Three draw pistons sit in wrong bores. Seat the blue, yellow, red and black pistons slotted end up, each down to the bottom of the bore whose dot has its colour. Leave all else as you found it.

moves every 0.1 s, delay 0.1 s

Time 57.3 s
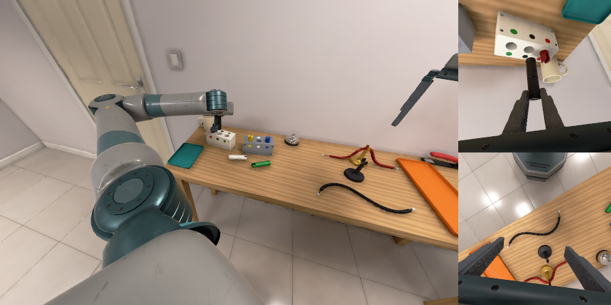C540 R631552329500600500443500582128e603500249 L489587430497557582400500496024e407551364

L500512499500499499500
L500515499
L500515499
L500513499
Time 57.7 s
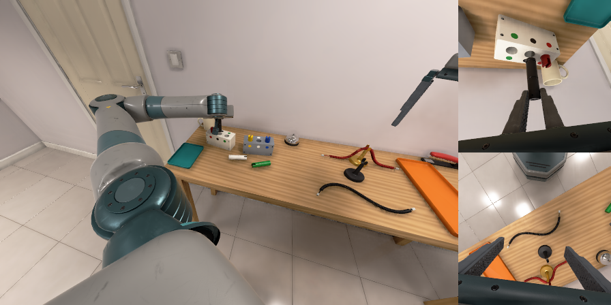C540 R631552329500600500443500582128e603500249 L490591430497558582400500495024e408551365

L500510498
L500507498
L500505498
L500504499
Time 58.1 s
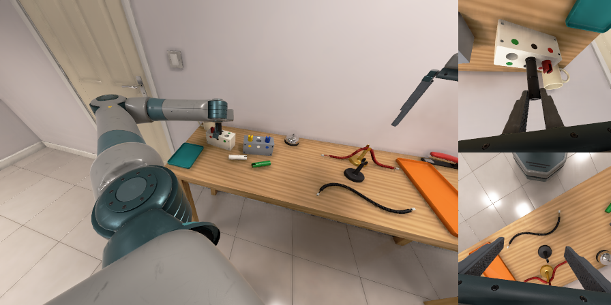C540 R631552329500600500443500582128e603500249 L490595430497558582400501495024e408551365

hold
L500502498
hold
hold
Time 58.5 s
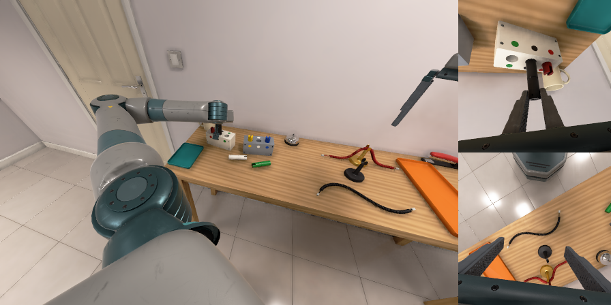C540 R631552329500600500443500582128e603500249 L490596430497557582400501495024e408551365

hold
L500503498
L500508498
L500516498
L500522498
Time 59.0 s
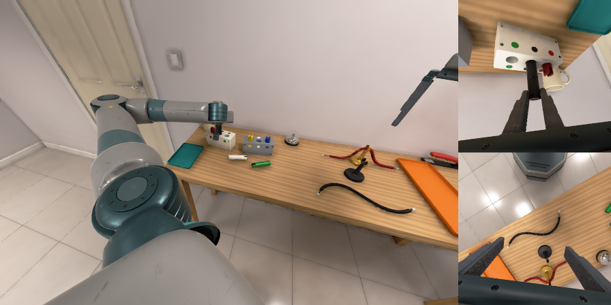C540 R631552329500600500443500582128e603500249 L490598430496557582400500495024e408551365

L500526498
L500527498
L500524498
L500521498
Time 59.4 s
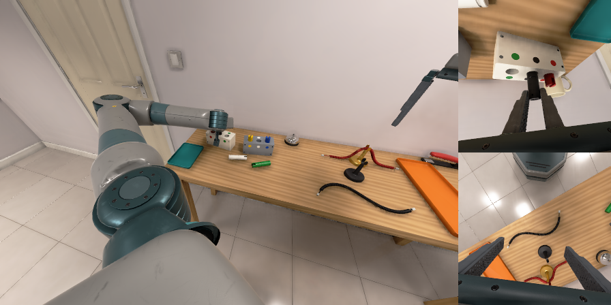C540 R631552329500600500443500582128e603500249 L490606430497557582400501495024e409552366

L500514498
L500509497
L500504497
hold
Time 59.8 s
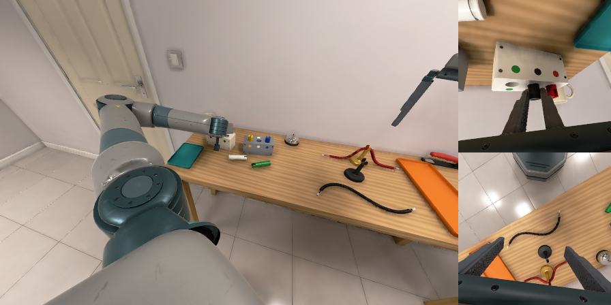C540 R631552329500600500443500582128e603500249 L489611430497557582400501495024e410552366

hold
hold
L500498499500500500500
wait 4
L500499499500500500520
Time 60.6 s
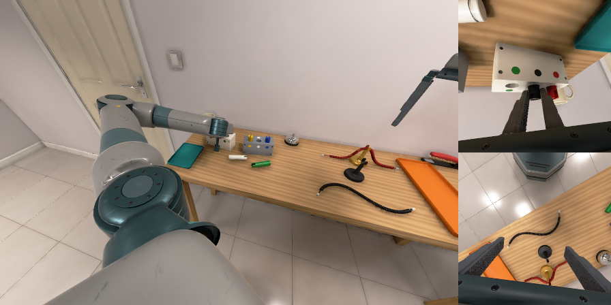C540 R631552329500600500443500582128e603500249 L490611430496557582400500495024e410552366

hold
hold
hold
L499496498
L500492498
